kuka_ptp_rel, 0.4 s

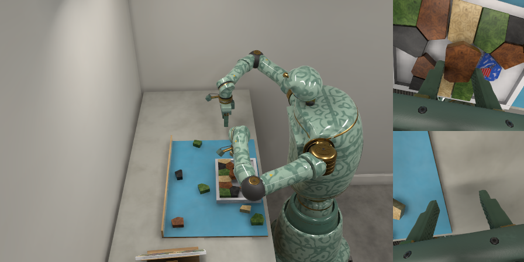R joints 118 57 -102 118 -115 105 22, 447 -252 105, 0 0 -100, 8 -100 0, 61. L joints 99 33 -85 122 129 -116 -52, 402 100 80, 0 1 -100, 1 -100 -1, 42. Torso joints 257. Base. Camera 518 1443 1379, 4 -78 -62, -100 -2 -4

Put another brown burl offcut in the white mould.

R: PTP_REL {A1 -0.02, A2 0.08, A3 -0.02, A4 -0.04, A5 0.00, A6 -0.04, A7 -0.09}
L: PTP_REL {A1 -0.44, A2 -1.84, A3 0.32, A4 -0.08, A5 -0.27, A6 -0.26, A7 -2.04}
L: GRIP(39.0)
